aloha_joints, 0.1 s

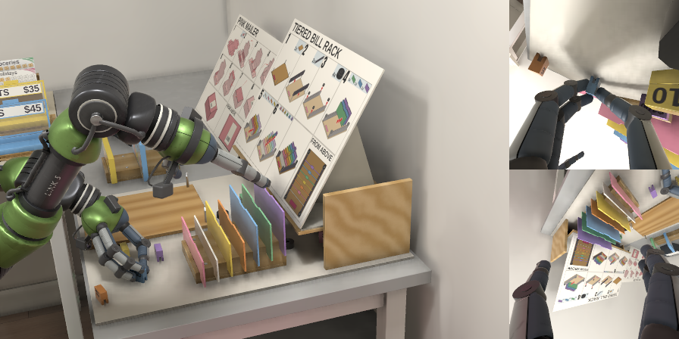R joints 29 16 127 21 -88 -137, 570 -345 241, 50 50 -70, -71 71 0, 126, tips 0 -75 146, 12 74 147, -12 74 147. L joints -54 1 103 -34 -64 -58, 444 -218 29, 36 -74 -57, 77 58 -27, 4, tips 0 10 145, 12 -13 147, -12 -8 147. Torso joints 556. Base. Camera 352 -1324 691, 25 88 -41, 95 -29 -5
[-0.940, 0.023, 1.805, -0.596, -1.113, -1.017, 0.03, 0.000, 0.010, 0.145, 0.012, -0.013, 0.147, -0.012, -0.008, 0.147, 0.515, 0.278, 2.220, 0.360, -1.543, -2.393, 1.00, 0.000, -0.075, 0.146, 0.012, 0.074, 0.147, -0.012, 0.074, 0.147, 0.556, 0.000, 0.000, 0.000]

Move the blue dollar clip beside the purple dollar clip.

[-0.940, 0.023, 1.805, -0.596, -1.114, -1.018, 0.00, 0.000, 0.005, 0.143, 0.012, -0.008, 0.145, -0.012, -0.002, 0.144, 0.515, 0.278, 2.221, 0.360, -1.543, -2.393, 1.00, 0.000, -0.075, 0.146, 0.012, 0.074, 0.147, -0.012, 0.074, 0.147, 0.556, 0.000, 0.000, 0.000]
